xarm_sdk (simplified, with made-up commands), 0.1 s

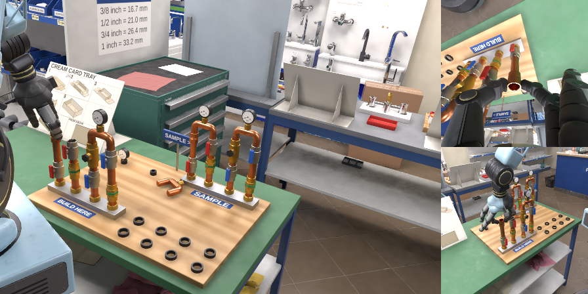R 407 526 225, 33 -4 -94, 10 99 -1, 21, tips 0 -24 174, 30 105 172, 0 20 176, -30 95 176. Base. Camera -1 -558 718, 65 63 -42, 72 -69 9
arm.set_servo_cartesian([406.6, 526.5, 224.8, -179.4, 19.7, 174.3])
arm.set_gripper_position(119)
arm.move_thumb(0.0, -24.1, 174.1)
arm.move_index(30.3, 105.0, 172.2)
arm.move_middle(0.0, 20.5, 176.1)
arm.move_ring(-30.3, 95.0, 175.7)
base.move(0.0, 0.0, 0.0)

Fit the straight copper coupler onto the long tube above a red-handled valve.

arm.set_servo_cartesian([406.7, 526.8, 219.5, -179.4, 19.7, 174.3])
arm.set_gripper_position(35)
arm.move_thumb(0.0, 0.6, 163.9)
arm.move_index(30.3, 108.6, 169.4)
arm.move_middle(0.0, -17.0, 157.4)
arm.move_ring(-30.3, 94.7, 175.9)
base.move(0.2, 0.0, 0.0)
